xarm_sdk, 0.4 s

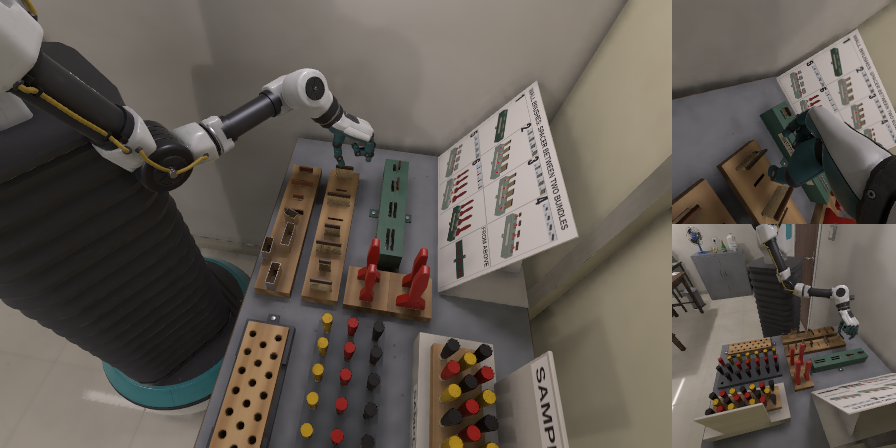R 519 -298 72, -8 -19 -98, 85 -52 3, 34, tips 15 13 124, 15 80 125, 6 44 74, -10 40 66, -21 39 60. Base. Camera 14 -706 704, 43 39 -81, 70 -71 3
arm.set_servo_cartesian([519.1, -298.5, 72.5, 178.1, 11.6, 57.9])
arm.set_gripper_position(298)
arm.move_thumb(15.0, 13.1, 124.3)
arm.move_index(15.3, 79.8, 125.0)
arm.move_middle(5.9, 43.7, 74.2)
arm.move_ring(-9.9, 40.2, 66.1)
arm.move_little(-21.5, 39.0, 59.7)
base.move(0.0, 0.0, 0.0)

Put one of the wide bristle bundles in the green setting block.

arm.set_servo_cartesian([511.1, -277.6, 69.7, 180.0, 8.6, 39.5])
arm.set_gripper_position(300)
arm.move_thumb(14.9, 13.2, 124.3)
arm.move_index(15.3, 79.9, 124.9)
arm.move_middle(5.9, 43.7, 74.3)
arm.move_ring(-9.9, 40.2, 65.5)
arm.move_little(-20.8, 39.8, 59.3)
base.move(0.0, 0.1, 0.0)
